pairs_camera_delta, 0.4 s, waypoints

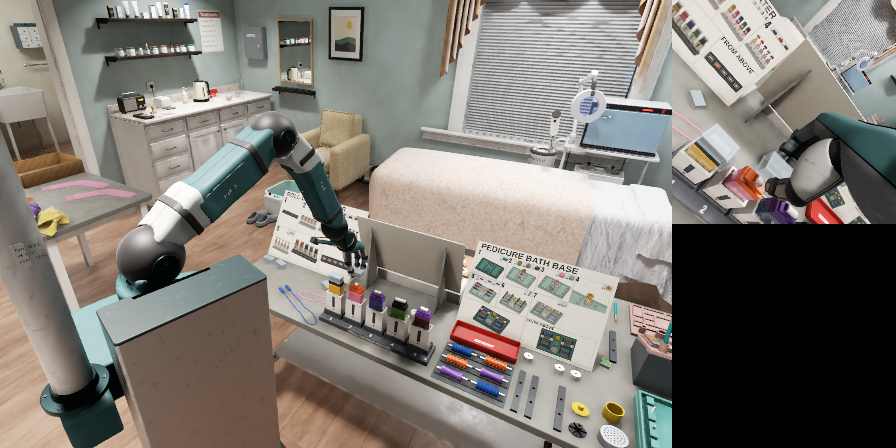R 63 152 1284, 9 92 39, 53 -38 76, 20, tips 14 29 124, 21 64 125, 4 65 125. Base. Camera 958, 1 -89 -46

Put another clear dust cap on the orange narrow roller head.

position x=-1 y=+0 z=+1 rotation rx=-0.1 ry=+0.1 rz=-0.1 grip=-15 thumb thumb_x=+2 thumb_y=+16 thumb_z=-5 index index_x=-1 index_y=-10 index_z=-3 middle middle_x=+0 middle_y=-5 middle_z=-2 | base forward=-17 left=+0 turn_left=+0.0
